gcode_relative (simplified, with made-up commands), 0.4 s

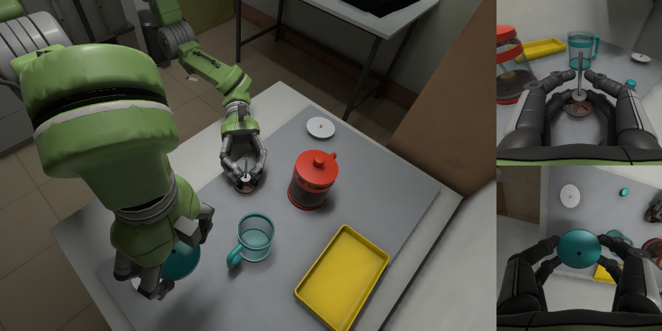R 671 -231 215, 0 0 -100, -26 97 0, 54, tips 19 -35 146, 18 35 146, -18 35 146, -18 -36 146. L 582 4 64, 77 -59 -24, -61 -79 0, 11, tips 18 14 145, 18 -13 145, -18 -17 147, -18 18 146. Base. Camera 825 -265 600, -39 44 -81, 71 70 4

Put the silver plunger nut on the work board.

T1 G91 G1 X0.0 Y0.0 Z0.0 A0.0 B0.0 C0.0 S39.5
T2 G91 G1 X0.1 Y-0.2 Z4.2 A0.0 B0.0 C0.0 S11.4
